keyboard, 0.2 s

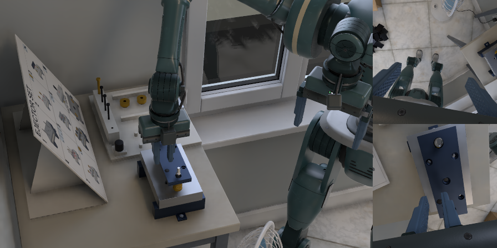R -15 1029 1079, 0 100 -1, 96 1 30, 22. L 304 783 909, 0 100 0, -85 0 53, 110. Base. Camera 1171, 3 65 76, 100 -4 0

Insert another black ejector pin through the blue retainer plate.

R> a24 r6 w37
